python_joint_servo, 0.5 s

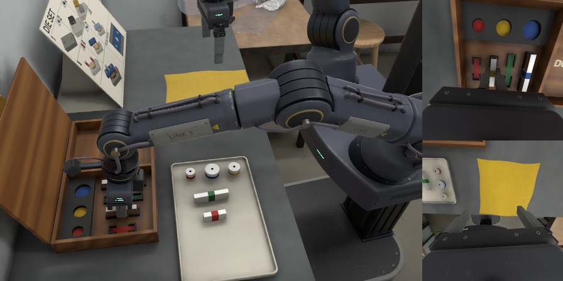R joints -21 15 0 94 -19 79 26, 421 -148 221, 0 0 -100, 0 -100 0, 110. L joints -8 66 -3 42 -19 67 6, 695 139 32, 14 -1 -99, -12 -99 -1, 11. Torso joints 438. Base. Camera 628 639 725, -18 -67 -72, -97 25 1
right.servo_j([-0.362, 0.267, 0.007, 1.642, -0.335, 1.374, 0.459])
right.gripper.move(0.110)
left.servo_j([-0.146, 1.155, -0.046, 0.730, -0.337, 1.173, 0.097])
left.gripper.move(0.011)
torso.move(0.438)
base.move(0.000, 0.000, 0.000)

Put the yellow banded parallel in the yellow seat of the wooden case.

left.servo_j([-0.144, 1.161, -0.046, 0.729, -0.337, 1.168, 0.097])
left.gripper.move(0.026)
